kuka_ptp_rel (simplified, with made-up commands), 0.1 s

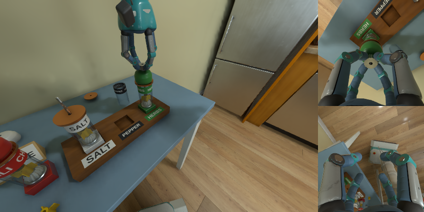R joints 77 110 -70 132 -71 84 76, 296 -414 1124, -1 0 -100, -80 59 1, 49, tips 0 -31 123, 32 0 123, 0 31 123, -32 0 123. L joints 92 15 -80 72 -87 83 -165, 457 -38 1020, 0 -1 -100, -51 86 0, 20, tips 0 16 122, 16 0 122, 0 -17 123, -17 0 122. Torso joints 529. Base. Head -13 42. Camera 158 -19 1130, 73 -16 -67, -22 -98 0

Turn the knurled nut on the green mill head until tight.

R: GRIP(49.8)
L: GRIP(23.4)
L: SET_thumb({thumb_x 0.0, thumb_y 1.3, thumb_z 0.2})
L: SET_index({index_x 1.4, index_y 0.0, index_z 0.3})
L: SET_middle({middle_x 0.0, middle_y -1.4, middle_z 0.2})
L: SET_ring({ring_x -1.3, ring_y 0.0, ring_z 0.2})
